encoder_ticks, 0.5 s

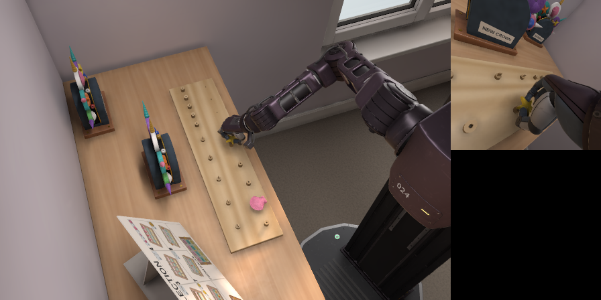R joints -52 49 26 109 15 -58 80, 224 -521 41, -1 -2 -100, 43 -90 1, 7, tips 14 24 91, 15 51 92, 5 38 53, -8 36 48, -18 35 43. Torso joints 711. Base. Camera 693 114 1215, -31 -44 -84, -82 57 0
1455,2607,2349,3288,2214,1386,2963,7,14,24,91,15,51,92,5,38,53,-8,36,48,-18,35,43,711,0,0,2048

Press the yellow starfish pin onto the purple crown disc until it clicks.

1457,2608,2348,3283,2217,1389,2961,0,14,27,89,16,45,89,5,38,53,-9,35,48,-18,35,43,711,0,0,2048
